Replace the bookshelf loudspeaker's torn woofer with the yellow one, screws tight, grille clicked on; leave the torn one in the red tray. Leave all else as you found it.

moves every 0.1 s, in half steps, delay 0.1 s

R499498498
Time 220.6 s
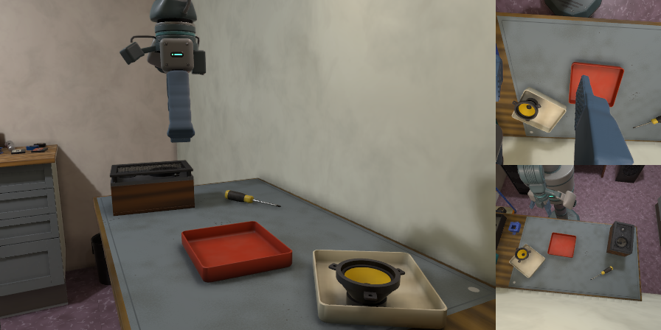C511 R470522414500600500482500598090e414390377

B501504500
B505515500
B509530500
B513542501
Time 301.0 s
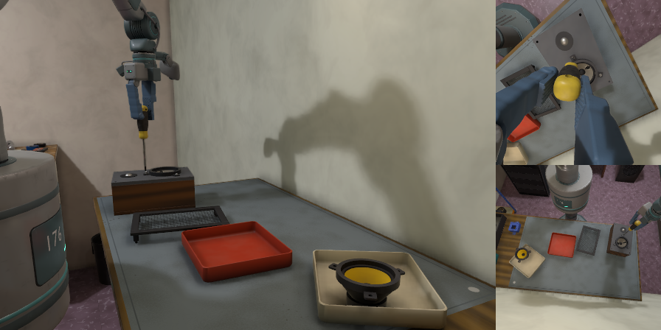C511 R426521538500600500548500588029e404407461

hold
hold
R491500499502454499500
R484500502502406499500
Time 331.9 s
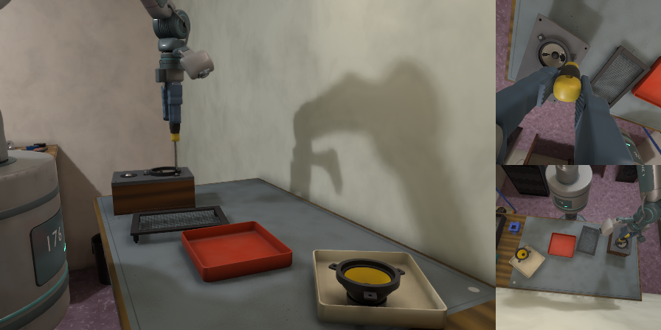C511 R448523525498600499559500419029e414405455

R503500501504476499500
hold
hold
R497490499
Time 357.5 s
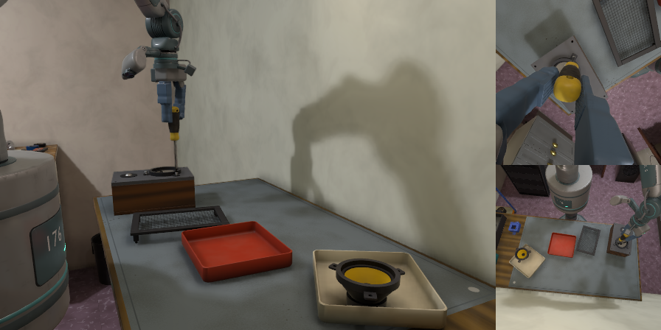C511 R444522526499600501457500410029e412404454

R513500490501386497500
R515500494501386497500
R514500499501386497500
R513498501501394497500
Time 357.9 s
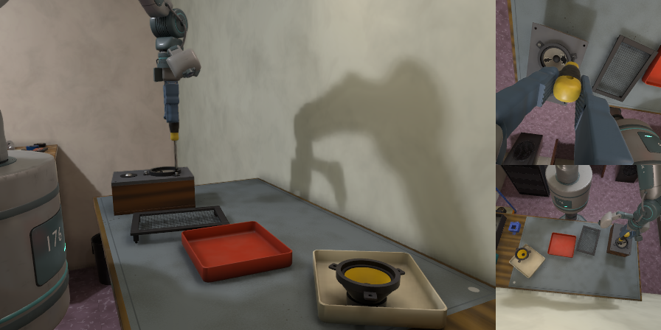C511 R447522525498600500541501409029e413405454

R506490500503434497500
R499482496503480497500
R494482496502516499500
R493490494500532500500
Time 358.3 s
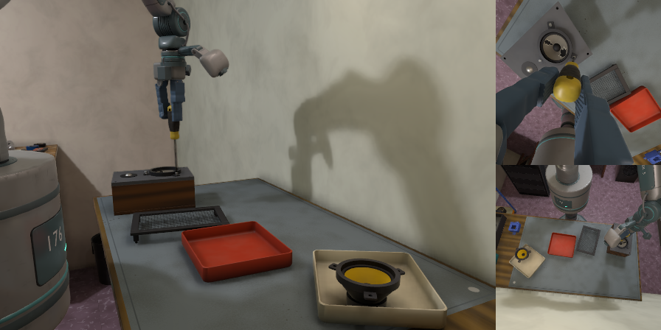C511 R449521525500600500580500440029e413404454

R497496497500524500500
hold
hold
hold
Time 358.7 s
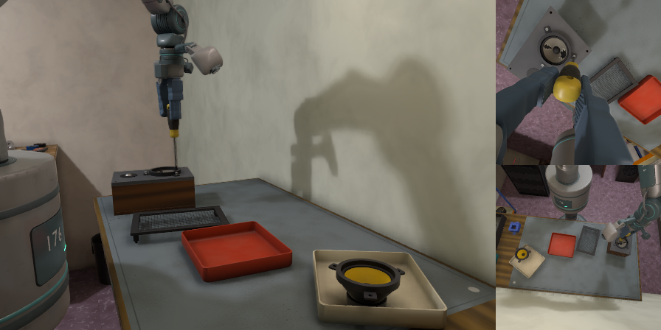C511 R448520525500600500570500428029e413404453

R492496497500546500500
R484498498498594501500
R480498499498608501500
R483496500498608501500
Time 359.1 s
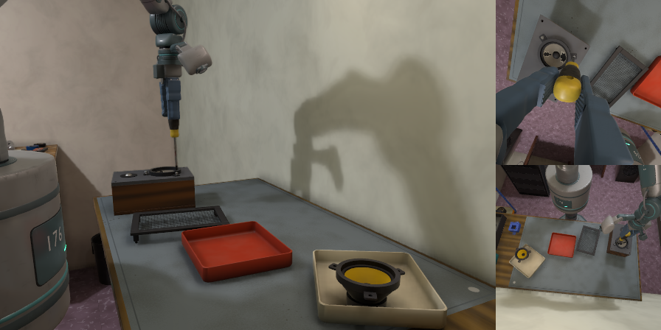C511 R447520525500600500550500413028e412403453

R486496503498608501500
R486498508499608503500
R487498511501608502500
R492496512500608500500
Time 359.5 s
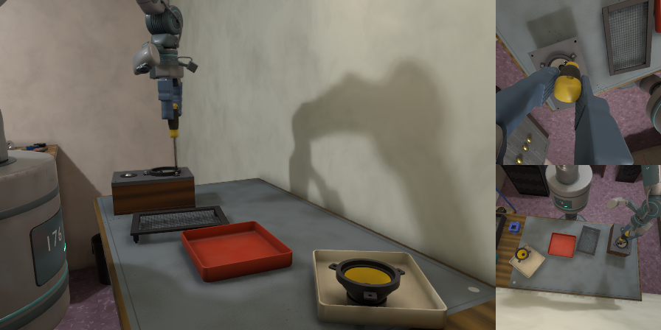C511 R443520526499600500460499408028e411404454

R494496513498608501500
R499498513498608501500
R503500512500608500500
R504498511502608499500
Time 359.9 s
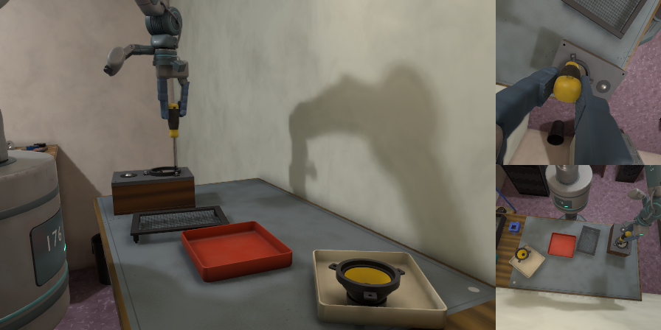C511 R443520530499600499406499467028e411405456

R506496510500610500500
R510496509500610500500
R513498506500608500500
R514498503500608500500
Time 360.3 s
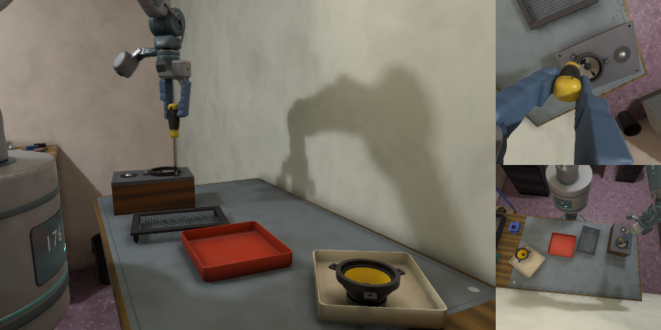C511 R444520532499600500408499539028e412407458

R513496499499608498500
R513496495499608498500
R512496493499608498500
R513498490500610500500
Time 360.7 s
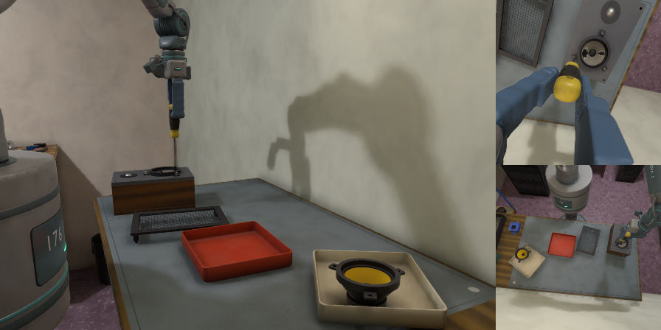C511 R447520533499600500466500594028e414408458

R510498487499610498500
R507498486499600498500
R503500490499562498500
R500502494
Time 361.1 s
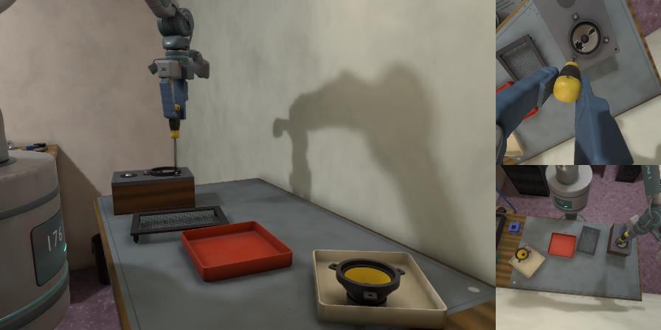C511 R450521531499600500554500584028e415407457

R499504498500502500500
R497506499
R497502497500502500500
R497500497
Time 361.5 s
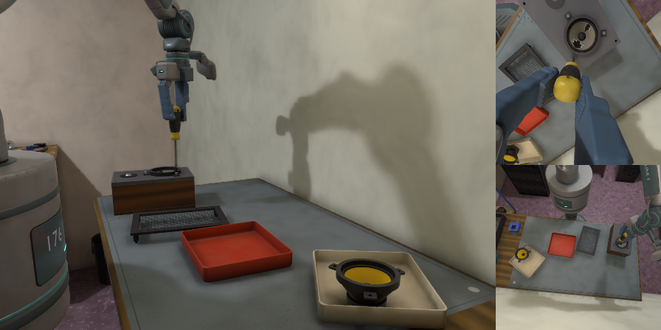C511 R451522531500600500562500579028e415408458

hold
hold
R493500505501452502500
R487500510501402502500
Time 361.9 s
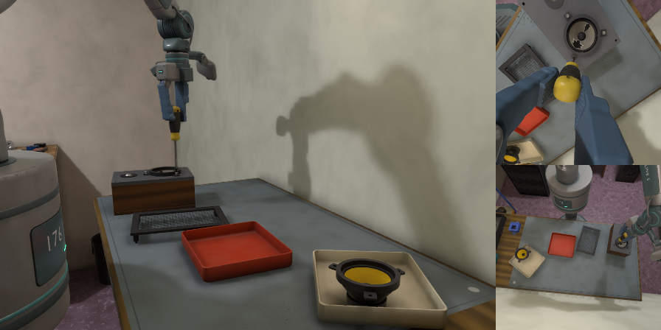C511 R451522531500600500562500578028e415408458

R482500509501386502500
R481500506501386502500
R480500499501386502500
R480500497501386502500
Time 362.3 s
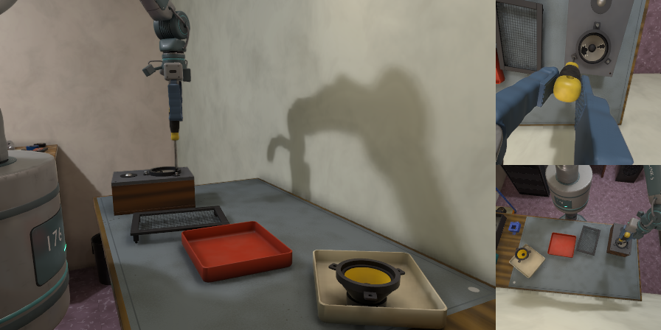C511 R448522533501600500478500598028e414409459

R482500492501386502500
R483500490499386503500
R486500486499386503500
R487500484499386503500
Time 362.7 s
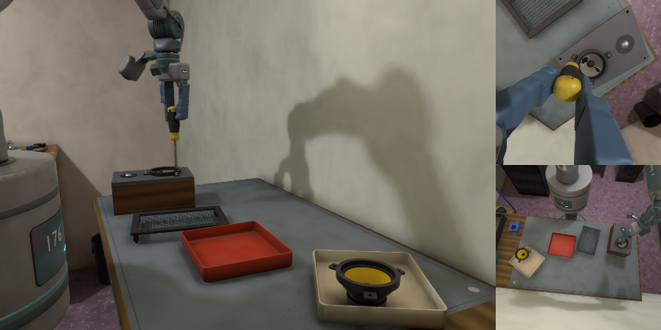C511 R444522532500600501412500547028e412407458

R491498482499386503500
R493498481498388501500
R496498480500388500500
R501498480500388500500
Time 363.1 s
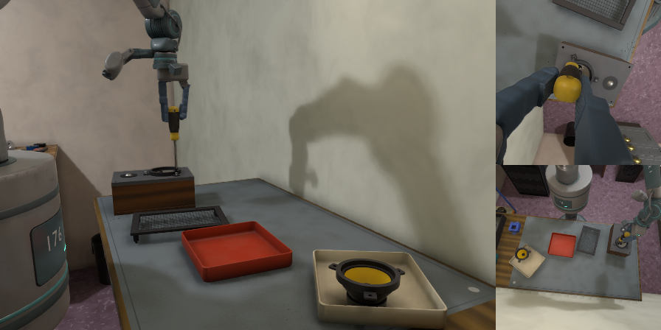C511 R443522529500600501407500463028e411405456

R505498481500388500500
R507498484500388500500
R509498486499386498500
R511498489499386498500
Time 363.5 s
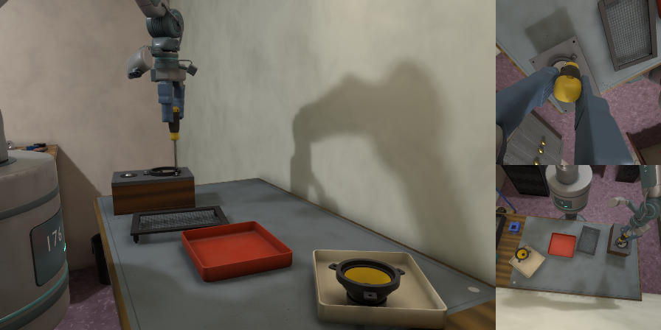C511 R444522526499600501467500405028e412404454

R514498492501388497500
R515498494502388499500
R514498499502388499500
R512496502502396499500
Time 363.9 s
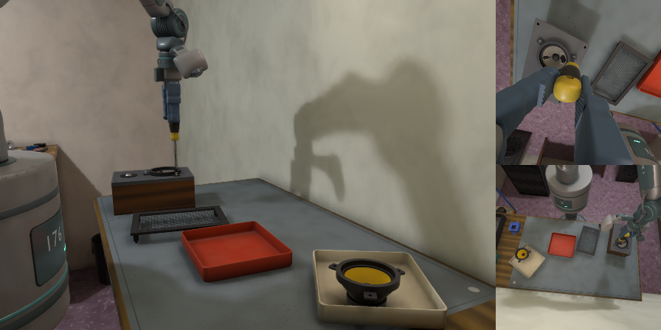C511 R448522525499600500551501414028e413404454

R504488500501436497500
R499478496501478497500
R496480495
hold
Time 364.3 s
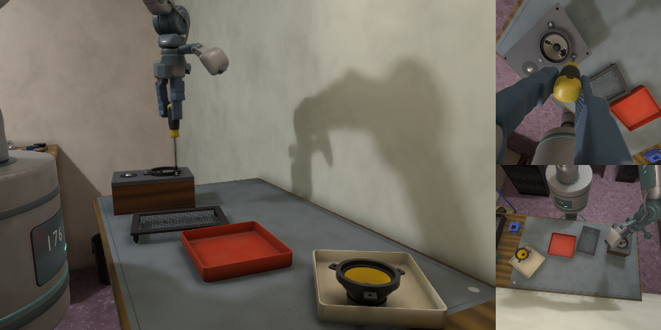C511 R449520525500600500580500440028e413404454

hold
hold
hold
R497484497
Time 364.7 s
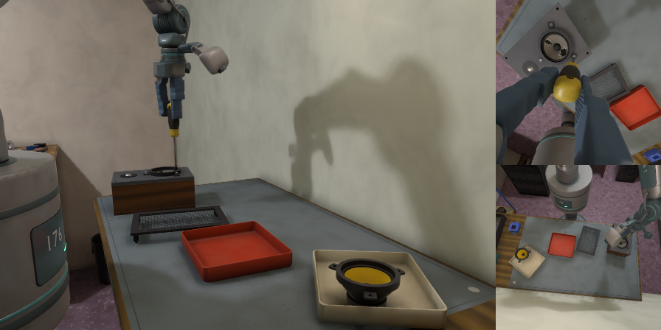C511 R449520525500600500580500440028e413404454

R497474497500508500500
R492478497500544500500
R487490499500584500500
R484496502498600501500
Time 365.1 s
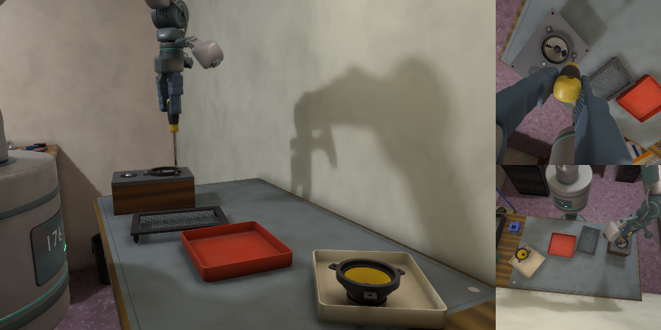C511 R448516525500600500570500429028e412403452

R483496507498602501500
R484496513498604501500
R485494517498604501500
R487496520500602500500
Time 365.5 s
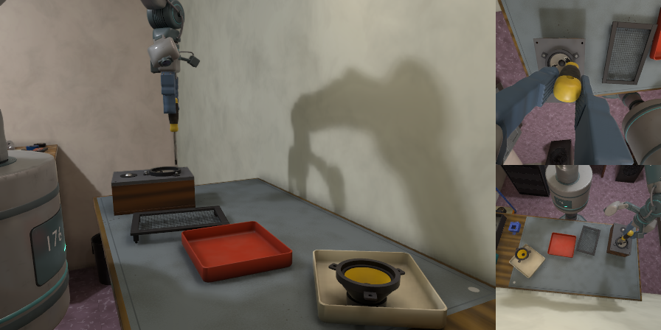C511 R444516528499600499490499400028e411403453

R488496524500602500500
R490496528500604500500
R493498531500604500500
R496498534500604500500
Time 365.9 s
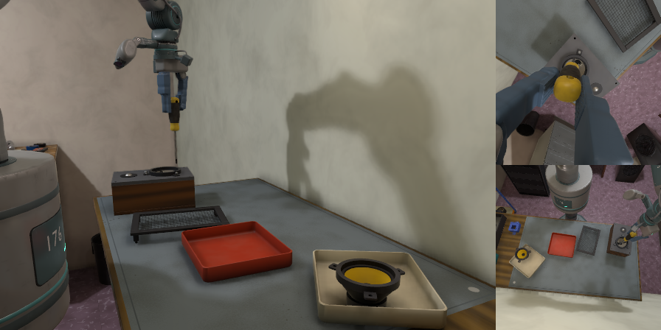C511 R442516534500600499422499437028e410405457

R499498535500604500500
R501498534500604500500
R504498531502604499500
R507498529502604499500
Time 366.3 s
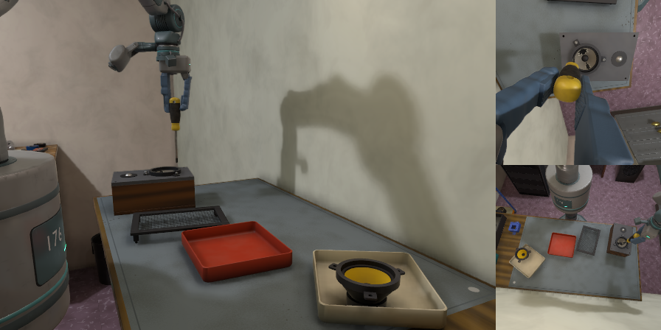C511 R443516542499600499401499511028e411410462

R509498529500604500500
R511498528500604500500
R511500523500604500500
R512500519499604498500
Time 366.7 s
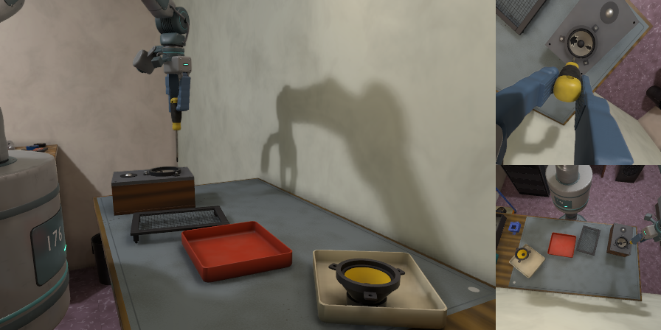C511 R445516549498600499439499579028e413415467

R512500515499604498500
R511498511499604498500
R509498507499604498500
R508500503499604498500
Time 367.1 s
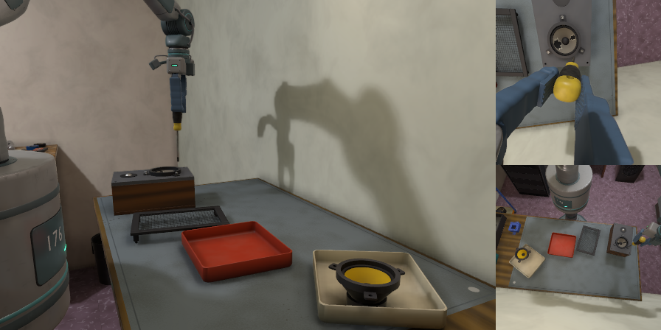C511 R448517552498600500514501599028e415419470

R506500500499604498500
R504500494499604498500
R501500491499604498500
R497500488497604499500
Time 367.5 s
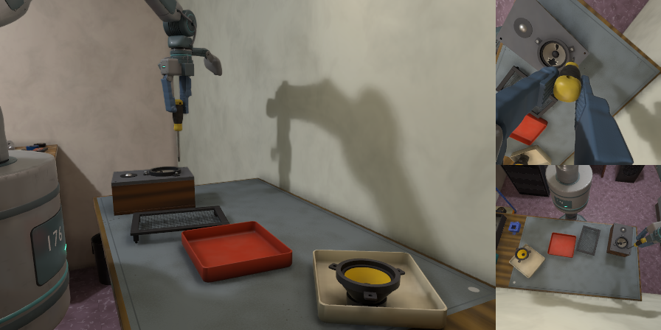C511 R450518552499600500574501567028e416420470

R496498489497596499500
R496496491497558499500
R498496494500520500500
hold
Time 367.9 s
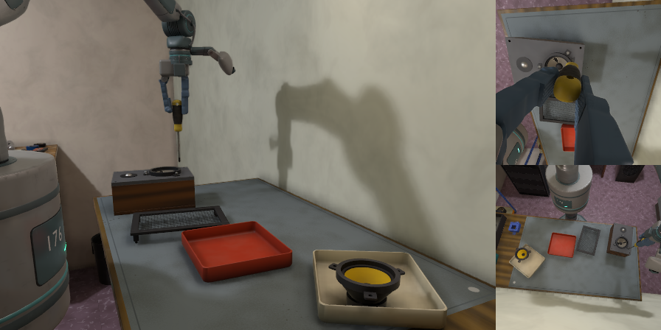C511 R449518551499600500600501507028e415419469

R499496496500500500500
R497496497
R492500497
R486504497
R482504498500502500500
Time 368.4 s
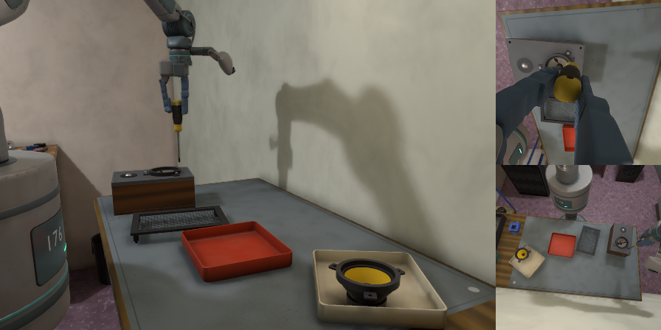C511 R449519551499600500600501507028e415419469

R478504500
R480506497
R484504498
R492500497
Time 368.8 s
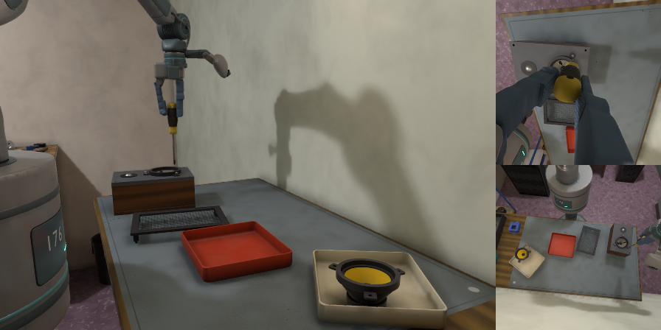C511 R445520551499600499600501506028e413419470

R497498497
hold
hold
R497498499
R497502499
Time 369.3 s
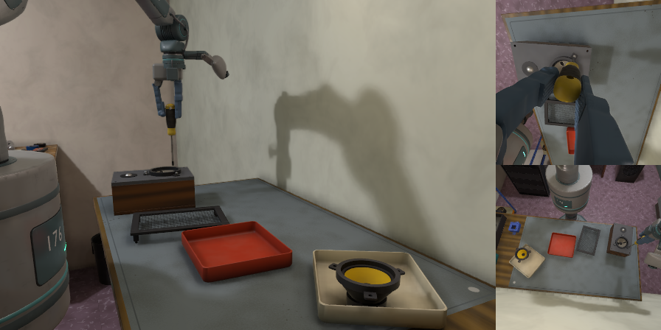C511 R444521551499600499600501506028e413419470

R499504498
R499502496
R499502496
R499504498
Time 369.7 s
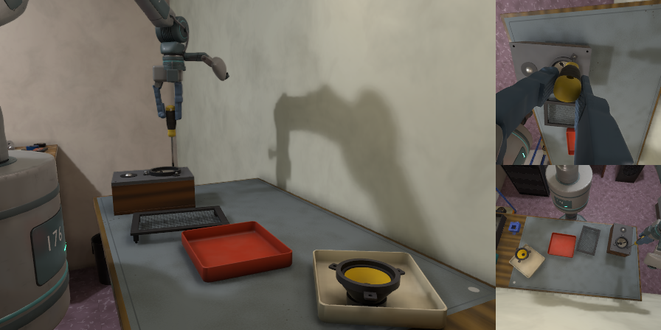C511 R444522551499600499600501506028e413419470

hold
R499502496
hold
hold
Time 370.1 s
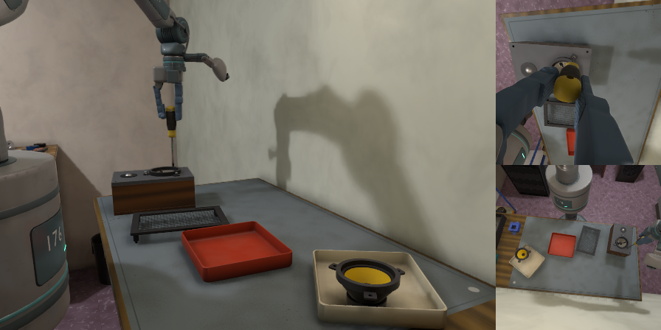C511 R444523551499600500600501506028e413419470

R498502507502452499500
R499500513502402499500
R496498517502386499500
R491498516503386501500
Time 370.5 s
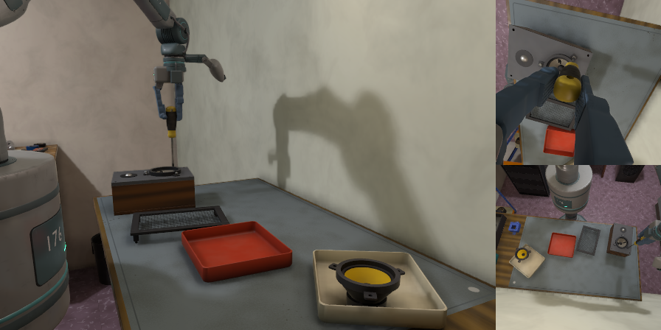C511 R444523553499600499591501541028e413421472

R488498513503386501500
R485498510503386503500
R483498505503386503500
R484498502503386503500
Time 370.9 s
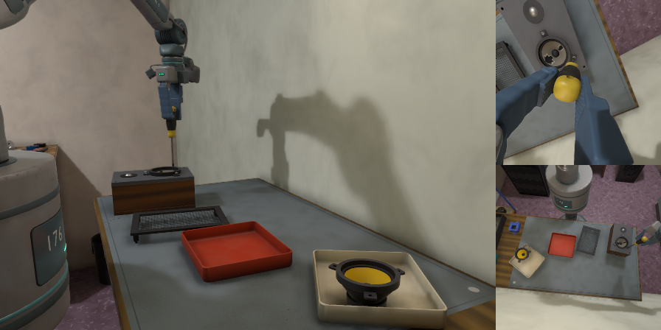C511 R443523556500600499527501596028e412423474

R482498498503386503500
R481498497501386502500
R482498492501386502500
R483498490501386502500
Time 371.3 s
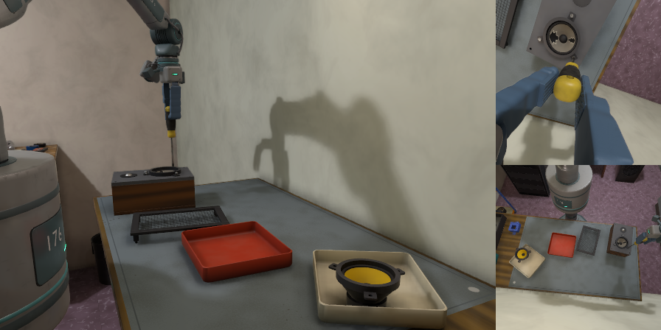C511 R439523557501600500444500583028e411422473

R486498486499386503500
R490498485499386503500
R493498481499388503500
R494498481501388502500
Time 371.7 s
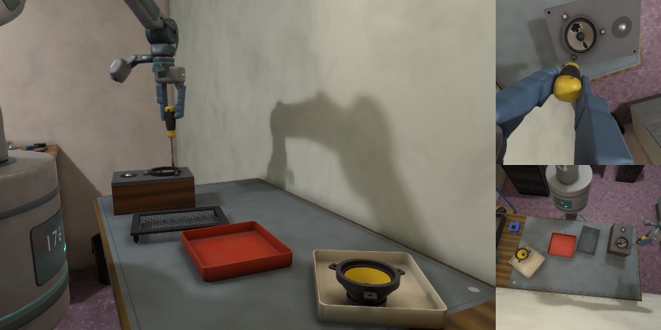C511 R437523554500600500400500510028e409419472

R499498481500386500500
R502498482498386501500
R506498483498386501500
R509498484499386498500
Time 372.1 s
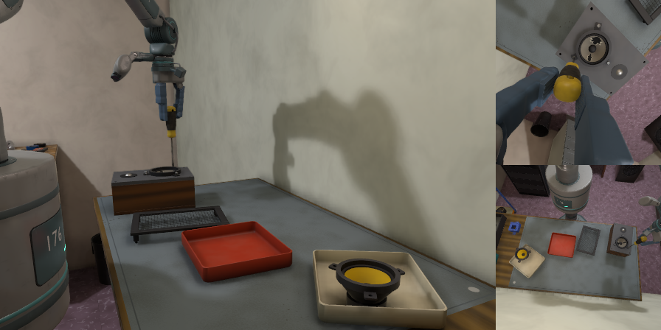C511 R437523551499600501428500431028e410417469

R510498487499386498500
R513498490499386498500
R515498494501386497500
R516498496501386497500
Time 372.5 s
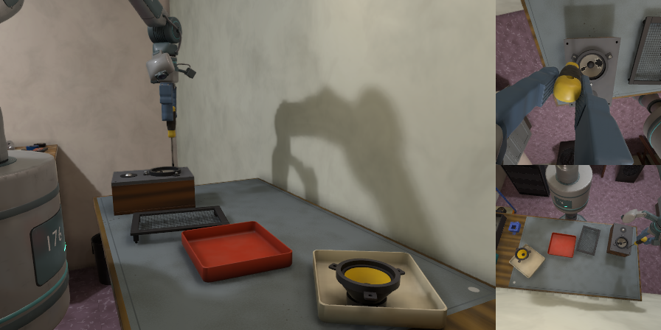C511 R439523549498600500507500400028e411416469

R515498500501386497500
R512498504503394497500
R507498502503434497500
hold
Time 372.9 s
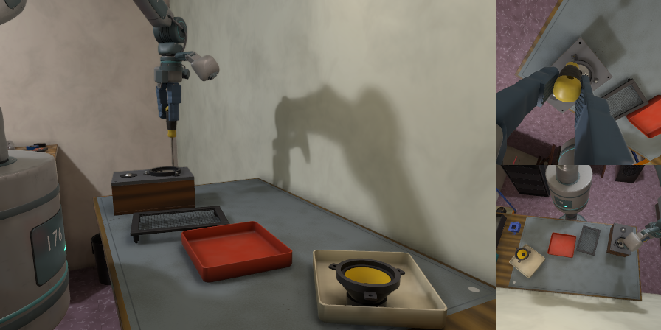C511 R443523549498600499579501439028e413418469

R499498498501498497500
hold
R499496498
R499488496
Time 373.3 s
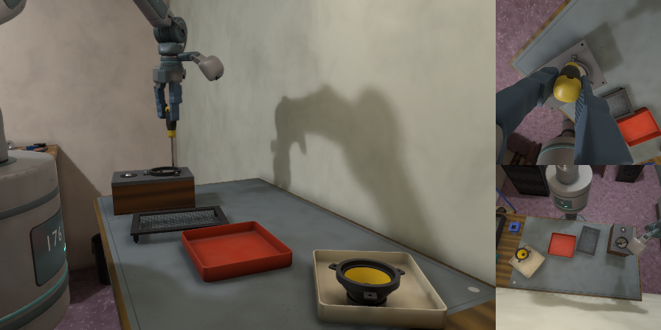C511 R443523549499600499585501447028e413418469

R496480495501508497500
R491482493501548497500
R484492491500592500500
R481498495498612501500
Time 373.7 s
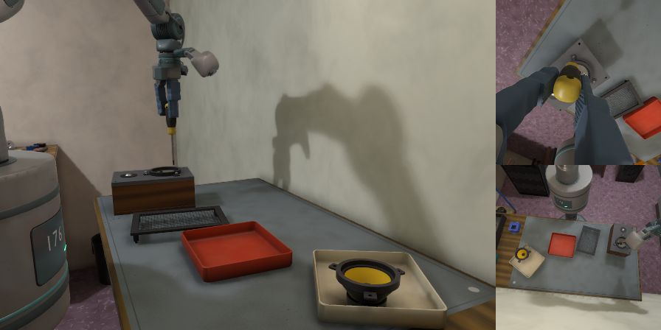C511 R442521549500600500576500435028e412416468

R482498498498614501500
R484498502498614501500
R483496505498614501500
R484496509498614501500
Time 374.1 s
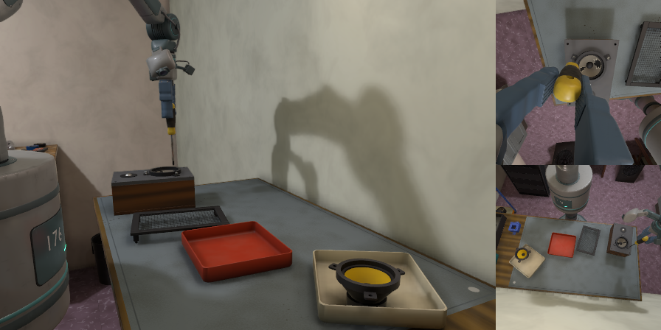C511 R438521549500600500489500401028e410415468

R487498510501614502500
R492498512501614502500
R496496512500614500500
R499496513500616500500
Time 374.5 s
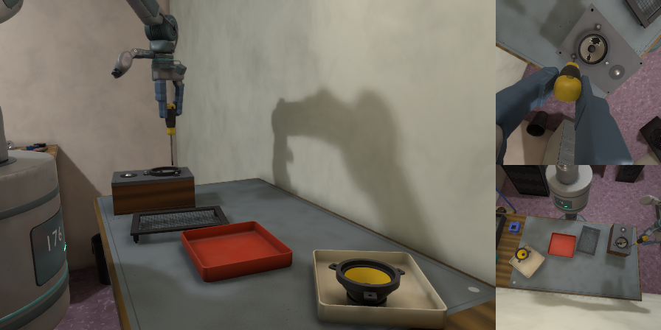C511 R436521552499600500417499445028e409417470

R501498514500616500500
R505498513500614500500
R508496510500614500500
R511496506500616500500
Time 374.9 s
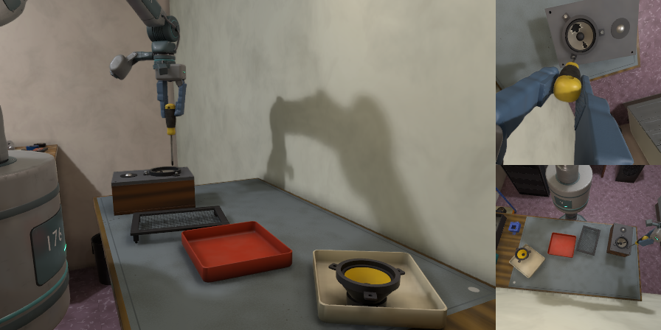C511 R437521555499600499402499518028e410420472

R514498503500616500500
R516498502499614498500
R514496499499614498500
R513496495499614498500
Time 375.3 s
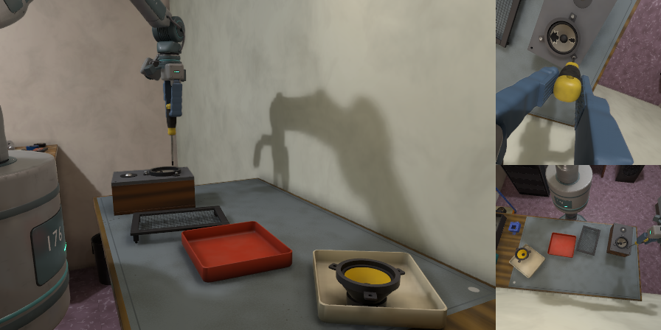C511 R441521557499600499462500592028e412422473

R513496490499616498500
R512498487499616498500
R509498486499606498500
R503502490499558498500
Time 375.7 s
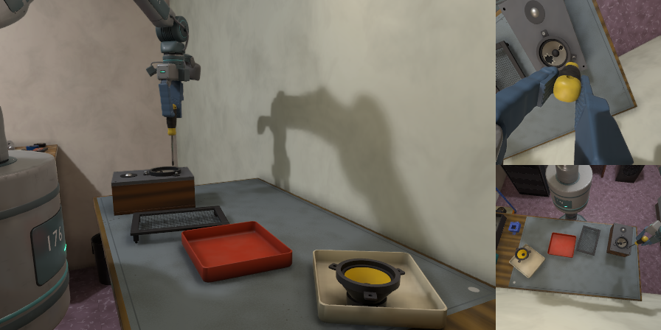C511 R444521555499600500546500589028e413422472

R499508496499508498500
hold
hold
hold
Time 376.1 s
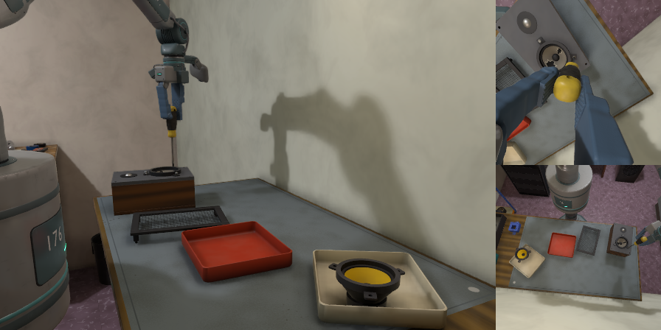C511 R444523555500600499557501582028e413422473

R493498503502452499500
R486498508503404501500
R481498507503388501500
R480498504503388501500
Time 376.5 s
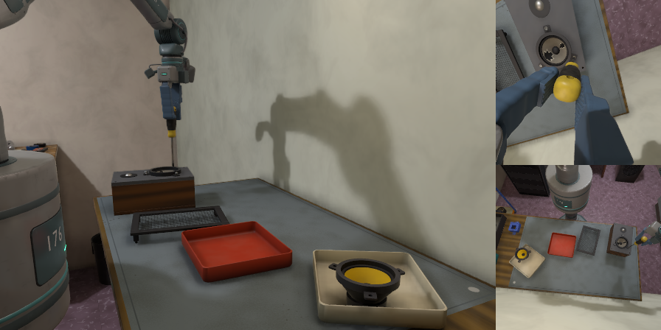C511 R442523556500600499514500599028e413422473

R480498499503386501500
R481498497501386502500
R483498494499388503500
R485498489499388503500
